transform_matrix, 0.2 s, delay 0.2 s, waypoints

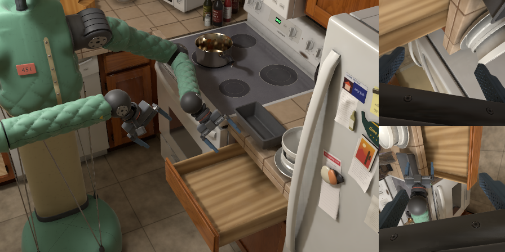R 622 283 1251, -2 62 -79, 14 -78 -61, 110. L 546 611 1021, 63 45 -63, 9 76 64, 110. Camera 1837 -196 2368, -69 34 -64, 44 90 0
right matrix: 0.989 0.144 -0.020 0.622 0.125 -0.778 0.615 0.283 0.073 -0.611 -0.788 1.251; gripper: 0.110
left matrix: -0.772 0.093 0.629 0.546 0.461 0.763 0.453 0.611 -0.437 0.640 -0.632 1.021; gripper: 0.110

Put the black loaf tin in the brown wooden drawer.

right matrix: 0.987 0.147 -0.068 0.589 0.146 -0.620 0.771 0.356 0.071 -0.771 -0.633 1.189
left matrix: -0.923 0.089 0.375 0.529 0.269 0.847 0.459 0.678 -0.277 0.524 -0.805 1.029
